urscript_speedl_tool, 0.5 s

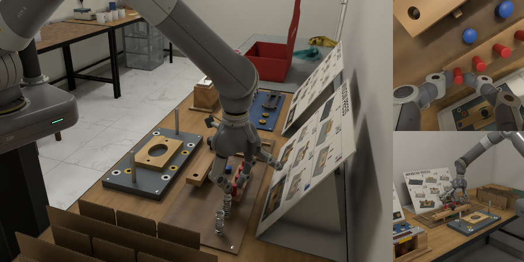R 104 506 688, 6 100 4, 82 -7 57, 14, tips 0 -20 176, 30 124 157, 0 17 178, -30 125 157. Base. Camera 1364, 1 46 89, 100 -2 0

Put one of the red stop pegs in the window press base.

speedl(in_tool([0.000, 0.002, -0.027, 0.00, 0.00, 0.00]), a=5)
rq_move(255)
set_thumb([0.000, 0.013, -0.007])
set_index([0.000, -0.027, 0.023])
set_middle([0.000, -0.026, -0.011])
set_ring([0.000, -0.023, 0.018])
set_base([0.000, 0.000, 0.000])
